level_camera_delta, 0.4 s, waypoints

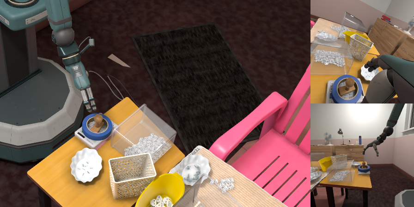R -67 1421 1205, 30 95 4, 24 -4 -97, 96, tips 17 -21 118, 21 115 119, 4 115 120. Camera 1581, 9 76 64, 99 -12 0

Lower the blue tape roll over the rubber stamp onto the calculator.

R491492513501500500500t500499500i500500500m500500500
